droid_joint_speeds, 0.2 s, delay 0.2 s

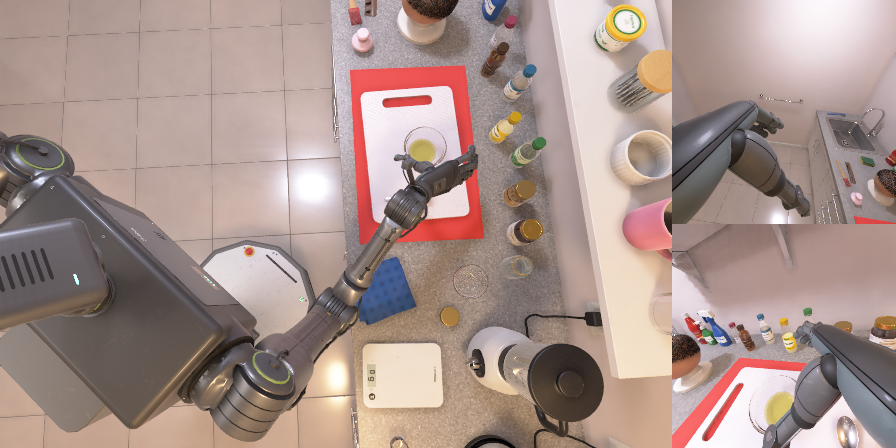R joints 19 4 103 -1 -60 67, 749 -203 1064, 55 53 -64, 73 -68 6, 114, tips 17 -42 126, 25 153 126, 5 153 127, -15 154 123, -37 149 99. L joints 39 139 138 96 -69 132, 424 414 1592, 62 -20 -76, -39 -92 -8, 114, tips 18 13 147, 25 -124 148, 5 -124 149, -15 -125 145, -33 -123 122. Torso joints 917. Camera 276 -262 2133, 14 11 -98, 66 -75 1

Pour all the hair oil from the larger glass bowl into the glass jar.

[0.03, -0.17, -0.39, -0.17, 0.36, 0.00, 0.00, 0.000, 0.000, 0.000, 0.000, 0.000, 0.000, 0.000, 0.000, 0.000, 0.000, 0.000, 0.000, 0.000, 0.000, 0.000, 0.00, 0.00, 0.00, 0.00, 0.00, 0.00, 0.00, 0.000, 0.000, 0.000, 0.000, 0.000, 0.000, 0.000, 0.000, 0.000, 0.000, 0.000, 0.000, 0.000, 0.000, 0.000, 0.000]
